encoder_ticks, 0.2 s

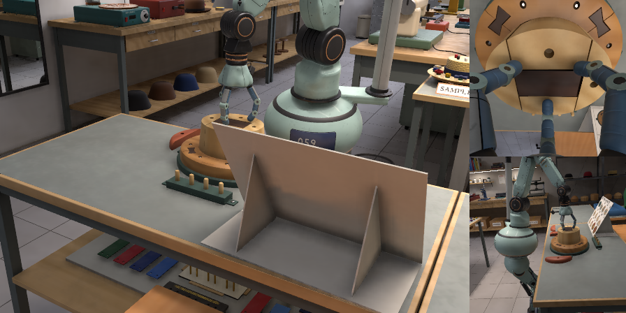R joints 42 9 133 9 32 -88, 249 -231 149, 2 -2 -100, 78 63 1, 74, tips 0 -46 147, 39 24 146, -38 22 149. Torso joints 290. Base. Camera 1563 -50 591, -91 -12 -39, -14 99 2
2525,2154,3559,2151,2407,1044,74,0,-46,147,39,24,146,-38,22,149,290,0,0,2048

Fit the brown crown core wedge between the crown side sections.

2524,2155,3559,2149,2406,1046,90,0,-50,146,46,27,146,-49,28,147,290,0,0,2048
